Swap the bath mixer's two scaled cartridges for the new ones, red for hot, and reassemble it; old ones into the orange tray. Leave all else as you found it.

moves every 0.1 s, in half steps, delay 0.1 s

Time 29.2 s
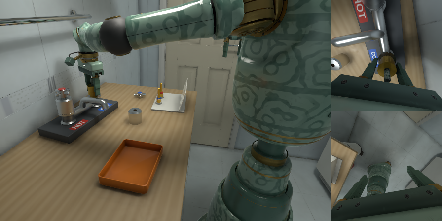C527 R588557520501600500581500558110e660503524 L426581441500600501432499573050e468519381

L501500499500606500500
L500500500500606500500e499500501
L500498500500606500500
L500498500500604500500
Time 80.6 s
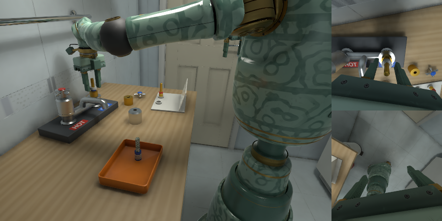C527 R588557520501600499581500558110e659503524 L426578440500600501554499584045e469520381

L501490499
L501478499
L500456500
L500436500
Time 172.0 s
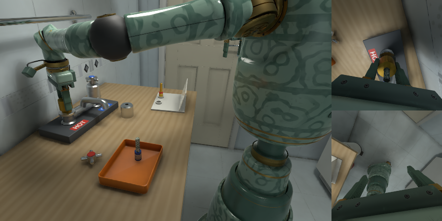C527 R588557520501600500581500558110e660503524 L414581405500600502419499559041e470517358

L501500499499456499500
hold
hold
hold
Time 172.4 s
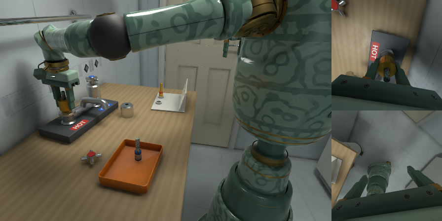C527 R588557520501600500581500558110e660503524 L414581405500600501406500533041e470517358

L501500499499500499510
L501500499499500499509
hold
L500498500
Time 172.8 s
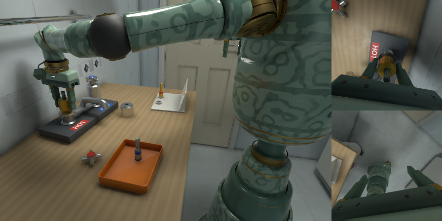C527 R588557520501600500581500558110e659503524 L414581404501600501405500533050e470517358

L500498500500524500500
L500500500500564500500
L501500499500594500500e500496500
L501498499500604500500
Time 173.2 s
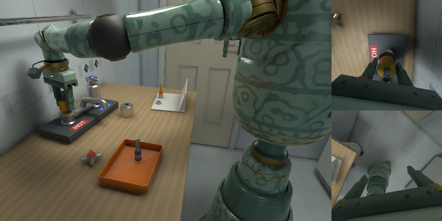C527 R588557520501600500581500558110e660503524 L414582404501600501426500567050e470517359

L500498500500604500500
L500500500501604499500
L500498500501604499500
L501500499500604500500
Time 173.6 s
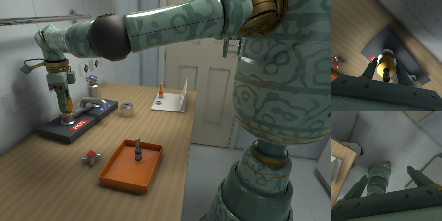C527 R588557520501600499581500558110e660503524 L414581404501600501483499599050e470517359

L501500499500604500500
L500498500500604500500
L500498500500606500500
L501500499500606500500
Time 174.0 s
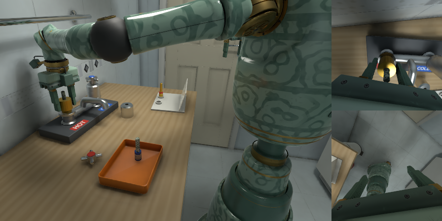C527 R588557520501600500581500558110e660503524 L414581404501600501563499577050e470518359

L501500499500606500500
L500498500500604500500
L500500500500602500500
L500500500500604500500
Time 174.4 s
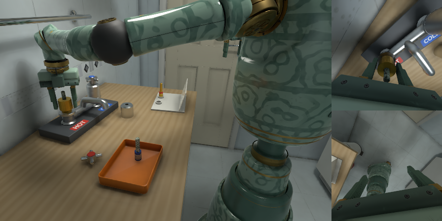C527 R588557520501600500581500558110e660503524 L414581404500600501598500521050e471519359

L500500500500606500500
L500498500501606499500
L501498499501606499500
L501498499500604500500
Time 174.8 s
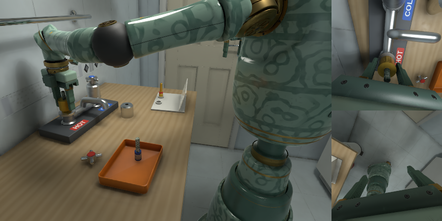C527 R588557520501600500581500558110e660503524 L414581404501600501585500447050e471521359

L501500499500602500500
L500500500500604500500e501500499
L500500500501584501460
L500498500501554501460
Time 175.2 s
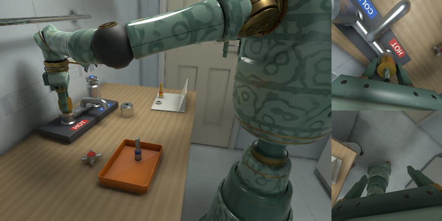C527 R588557520501600500581500558110e660503524 L414582404501600501526501403050e471521359

L501498499500512500460
L500498500500474500490
L500498500500438500490
L500498500500410500490
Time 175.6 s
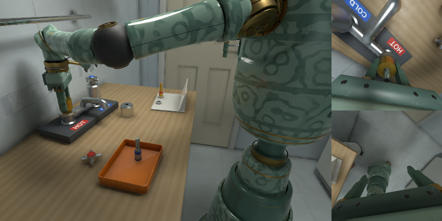C527 R588557520501600500581500558110e659503524 L414582404500600501526501403041e471521359

L500498500500394500500
L500498500500390500500
L500498500500388500500
L500498500500386500500
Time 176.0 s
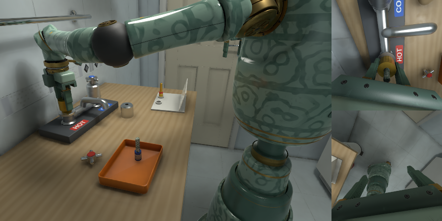C527 R588557520501600500581500558110e660503524 L414582404500600501585500448041e471520359

L500498500500390500500
L500498500500390500500
L500498500499388499500
L500498500499388499500
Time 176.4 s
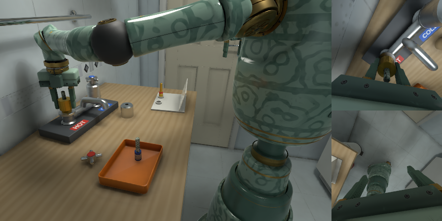C527 R588557520501600500581500558110e660503524 L414582404500600501593499537041e471519359

L500498500500390500500
L500498500500388500500
L500498500500386500500
L500498500500388500500e497488500
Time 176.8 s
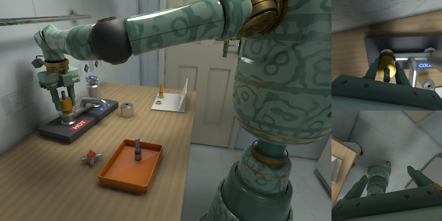C527 R588557520501600500581500558110e660503524 L414581404500600501547499589041e471519358

L500498500499390499500
L500498500499388499500
L500498500500388500500
L500498500500388500500
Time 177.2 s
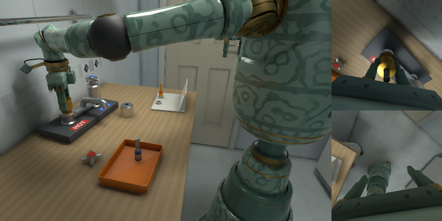C527 R588557520501600500581500558110e660503524 L414581404500600501458499591041e470517358

L500498500499390499500
L500498500499390499500
L500498500499412499500
L500498500499456499500
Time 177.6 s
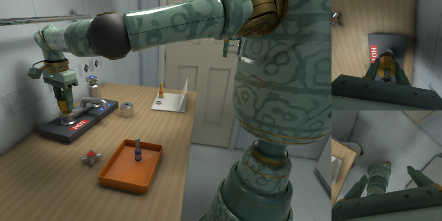C527 R588557520501600500581500558110e660503524 L414581404500600501407500538041e470516358

L501498499499488499500
hold
hold
L500498500499500499510
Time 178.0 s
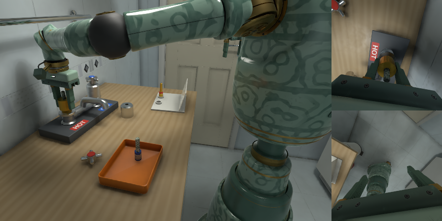C527 R588557520501600500581500558110e660503524 L414581404500600501406500533041e470516358

L500498500500500500509
hold
hold
L501500499499524499500
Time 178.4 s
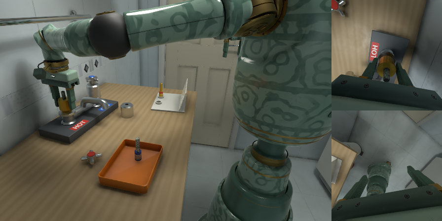C527 R588557520501600500581500558110e660503524 L414581405500600502405500533050e470516358

L501500499499564499500
L501500499500594500500
L501500499500604500500
L501498499500606500500
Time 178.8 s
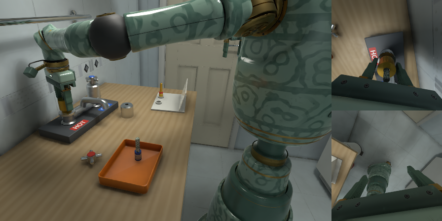C527 R588557520501600499581500558110e660503524 L414581404500600501432500573050e470517359

L500498500500606500500
L500498500500606500500
L501500499500604500500
L501500499500604500500
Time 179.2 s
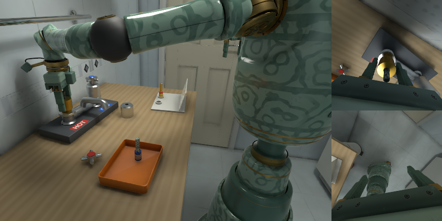C527 R588557520501600500581500558110e660503524 L414581404500600501502499600050e470518359

L500500500500604500500
L500498500500604500500
L500498500500604500500e500498500
L501500499500604500500
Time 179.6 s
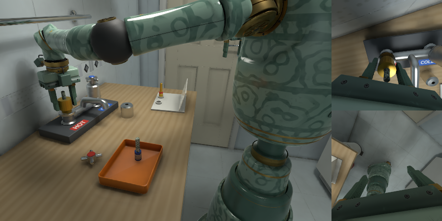C527 R588557520501600500581500558110e660503524 L414581404500600501571499571050e471519359

L501498499500604500500
L500498500500606500500
L500500500500606500500
L500500500500606500500
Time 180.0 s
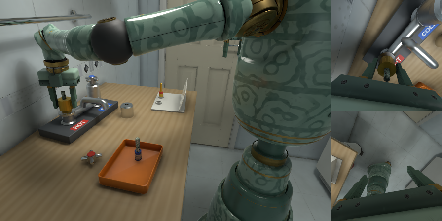C527 R588557520501600500581500558110e660503524 L414581404500600501600500502050e471519359

L501500499500604500500
L501500499500604500500
L501500501500606500500
L501498501500604500500
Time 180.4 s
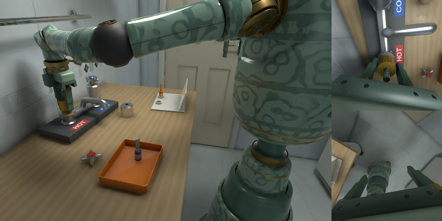C527 R588557520501600500581500558110e660503524 L414581404500600501566501425050e471521359

L500498500500604500500
L500498497500586500460
L501500499500552500460
L500500500500510500460
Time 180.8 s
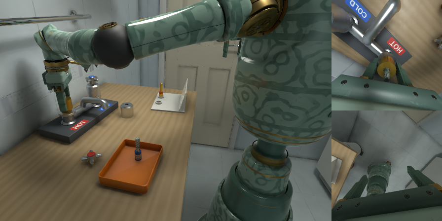C527 R588557520501600500581500558110e660503524 L414581404500600501516501401041e471521359

L500498500500474500490
L500498500500440500490
L500498500500410500490
L500498500500394500500
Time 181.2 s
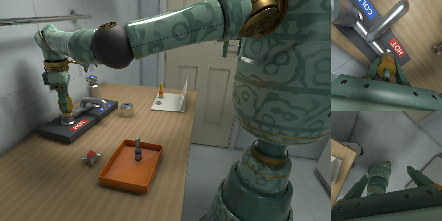C527 R588557520501600500581500558110e660503524 L414581404501600501541501409041e471521359

L500498500500390500500
L500498500499388501500
L500498500499388501500e497488497
L500498500500388500500
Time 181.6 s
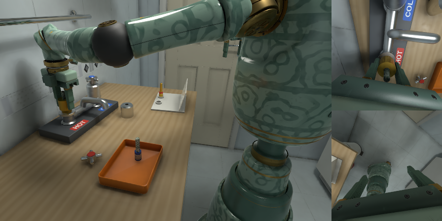C527 R588557520501600500581500558110e659503524 L414581404500600501597500477041e471520359

L500498500500390500500
L500498500500390500500
L500498500500388500500
L500498500500388500500
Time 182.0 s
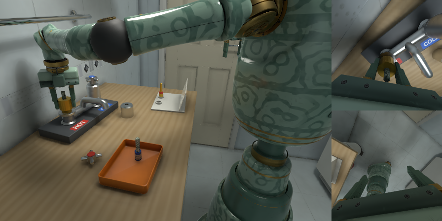C527 R588557520501600500581500558110e660503524 L414581404500600501584499554041e470519359

L500498500500388500500
L500496500500390500500
L500496500499390499500
L500496500499388499500
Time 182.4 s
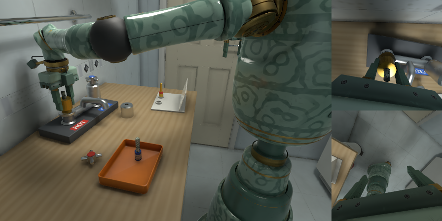C527 R588557520501600500581500558110e660503524 L414581404500600501528499596041e470518358

L500496500499388501500
L500494500499388501500
L500494500500388500500
L501496499500388500500
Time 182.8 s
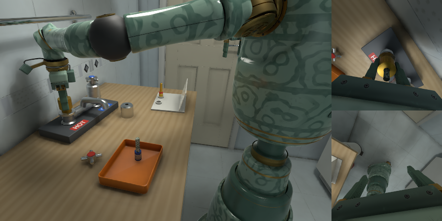C527 R588557520501600500581500558110e660503524 L414580404500600501450499587041e470517358

L501498499500388500500
L501500499500414500500
L500500500500456500500
hold
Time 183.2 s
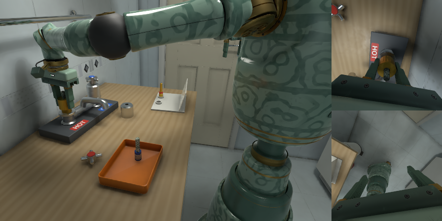C527 R588557520501600500581500558110e660503524 L414580404500600501406500535041e470516358

hold
hold
L503488500500500503500
L501480499
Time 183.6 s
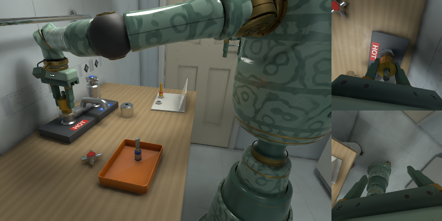C527 R588557520501600500581500558110e659503524 L414580404500600501406499533041e470516358

L499474499501500508500
L497472500502500513500
L499470501502500513500
L500470500504500511500
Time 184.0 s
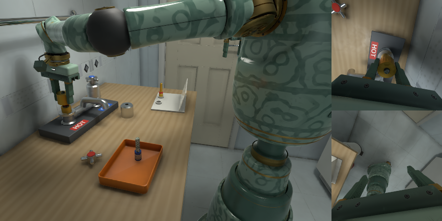C527 R588557520501600499581500558110e659503524 L414575404493600502406493533041e471514355

L500466500503500508500
L499464499502500504500
L500462500
L506460500499504501500
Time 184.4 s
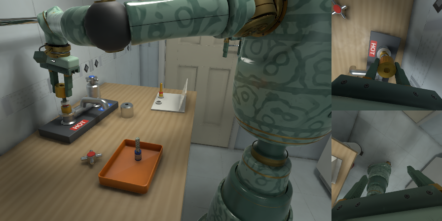C527 R588557520501600500581500558110e659503524 L413568404488599504406488533041e471511351

L531452495499514501500
L560448492497528500500
L587470489496534499500
L601502488494536500500
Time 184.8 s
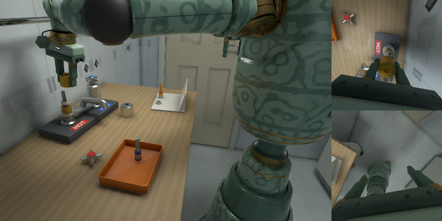C527 R588557520501600500581500558110e659503524 L424558403487599504413487548041e474505342

L604528488496536499500
L601542488494536498500
L598554488494538498500
L591560490496536496500
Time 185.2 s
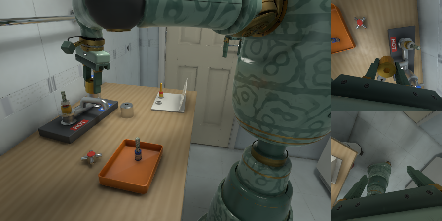C527 R588557520501600499581500558110e659503524 L445566401487599503429489569041e480499333

L572552491497530492500
L552544493496522486500
L542540495496520483500
L542544495496520483500
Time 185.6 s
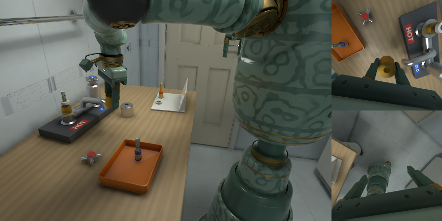C527 R588557520501600500581500558110e659503524 L457576399494600502441495580041e481498332

L545560494498526490500
L546580493498532496500
L535586496500534500500
L521582497500532500500
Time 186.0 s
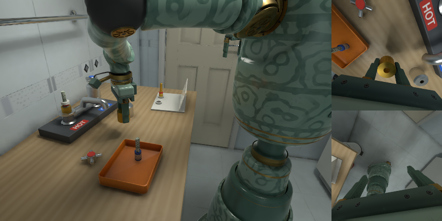C527 R588557520501600500581500558110e660503524 L466593398501600500461500592041e478503335

L508562499500520500500
L503540500
L501520499
L501510499
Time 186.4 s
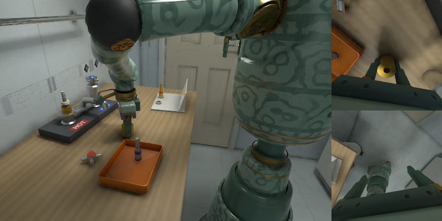C527 R588557520501600500581500558110e660503524 L467602398501600500470500595041e477508338

L500504500
hold
hold
L500502500500500500519
hold
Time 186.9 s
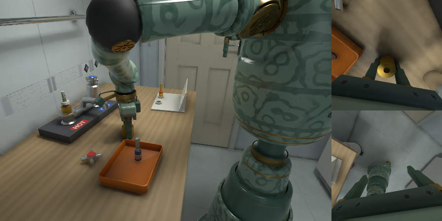C527 R588557520501600500581500558110e659503524 L467603398500600500470500595041e477508338

hold
hold
L501496499
L500488500
L500476500
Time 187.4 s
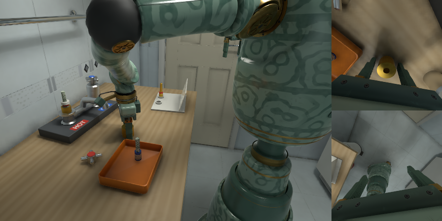C527 R588557520501600500581500558110e660503524 L467603398501600500470500595060e477508338

L500458500
L500440500500500500485
L492420501
L480408501501500501500
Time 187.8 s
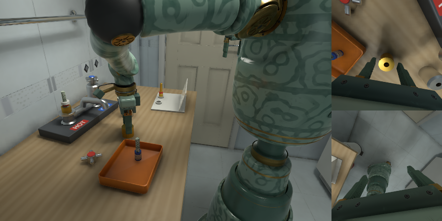C527 R588557520501600500581500558110e659503524 L467595398500600500470500595046e478504336

L459410504501500508500
L440420508502500515500e508488488
L423432509501500517500
L414442510499500513500
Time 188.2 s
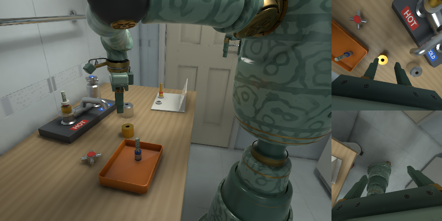C527 R588557520501600500581500558110e659503524 L459577399494600502470497595045e481498332

L410454508496500507500
L406464510496500504500
L403472510496500502500
L402480512494500500500
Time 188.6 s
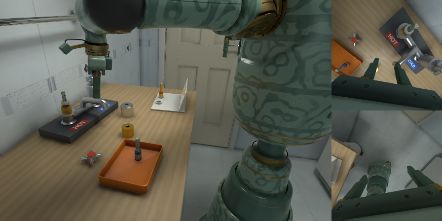C527 R588557520501600500581500558110e659503524 L440566401488599500470496595045e478501336

L409488510e471528560
L417494509496500502500e477520557
L435498507
L455502506
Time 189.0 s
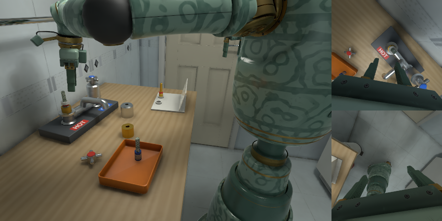C527 R588557520501600500581500558110e660503524 L421563403489599497470499595045e472507347

L473504503
L486504501
L493502499
hold
